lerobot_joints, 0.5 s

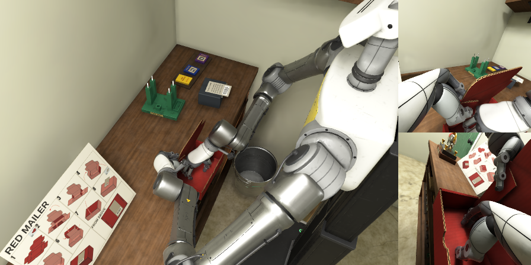R joints 32 26 -82 103 8 -52 48, 450 51 838, 0 0 -100, 65 76 0, 51, tips 13 17 134, 26 84 135, 7 85 135, -11 43 72. L joints 31 58 -73 113 21 -14 90, 510 102 966, -19 -69 -70, -96 27 0, 6, tips 15 -30 133, 27 -52 135, 7 -52 134, -11 -46 60. Torso joints 902. Base. Camera 155 700 2014, 26 -56 -79, -90 -44 2
{"right_j1.pos": 32.2, "right_j2.pos": 26.3, "right_j3.pos": -82.2, "right_j4.pos": 103.0, "right_j5.pos": 7.6, "right_j6.pos": -51.9, "right_j7.pos": 47.6, "right_grip.pos": 50, "right_thumb_x.pos": 13.1, "right_thumb_y.pos": 16.8, "right_thumb_z.pos": 133.9, "right_index_x.pos": 26.2, "right_index_y.pos": 83.8, "right_index_z.pos": 135.3, "right_middle_x.pos": 6.9, "right_middle_y.pos": 84.9, "right_middle_z.pos": 135.3, "right_ring_x.pos": -10.8, "right_ring_y.pos": 43.2, "right_ring_z.pos": 71.6, "left_j1.pos": 31.0, "left_j2.pos": 58.2, "left_j3.pos": -73.2, "left_j4.pos": 113.3, "left_j5.pos": 20.9, "left_j6.pos": -14.0, "left_j7.pos": 90.0, "left_grip.pos": 6, "left_thumb_x.pos": 15.2, "left_thumb_y.pos": -30.0, "left_thumb_z.pos": 133.5, "left_index_x.pos": 27.1, "left_index_y.pos": -52.5, "left_index_z.pos": 135.1, "left_middle_x.pos": 7.3, "left_middle_y.pos": -51.8, "left_middle_z.pos": 133.7, "left_ring_x.pos": -10.6, "left_ring_y.pos": -45.7, "left_ring_z.pos": 60.4, "t1.pos": 901.9, "forward.pos": 0.0, "left.pos": 0.0, "turn_left.pos": 0.0}

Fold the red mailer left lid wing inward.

{"right_j1.pos": 31.8, "right_j2.pos": 26.2, "right_j3.pos": -82.4, "right_j4.pos": 101.7, "right_j5.pos": 7.4, "right_j6.pos": -50.7, "right_j7.pos": 47.4, "right_grip.pos": 48, "right_thumb_x.pos": 14.0, "right_thumb_y.pos": 20.5, "right_thumb_z.pos": 134.0, "right_index_x.pos": 25.2, "right_index_y.pos": 84.8, "right_index_z.pos": 135.3, "right_middle_x.pos": 5.9, "right_middle_y.pos": 87.9, "right_middle_z.pos": 137.3, "right_ring_x.pos": -10.8, "right_ring_y.pos": 43.2, "right_ring_z.pos": 71.7, "left_j1.pos": 31.7, "left_j2.pos": 58.5, "left_j3.pos": -73.7, "left_j4.pos": 113.2, "left_j5.pos": 21.5, "left_j6.pos": -13.6, "left_j7.pos": 89.9, "left_grip.pos": 14, "left_thumb_x.pos": 13.8, "left_thumb_y.pos": -24.4, "left_thumb_z.pos": 132.7, "left_index_x.pos": 28.6, "left_index_y.pos": -57.8, "left_index_z.pos": 133.9, "left_middle_x.pos": 7.9, "left_middle_y.pos": -58.0, "left_middle_z.pos": 133.6, "left_ring_x.pos": -10.6, "left_ring_y.pos": -44.9, "left_ring_z.pos": 62.2, "t1.pos": 901.1, "forward.pos": 0.0, "left.pos": 0.0, "turn_left.pos": 0.0}
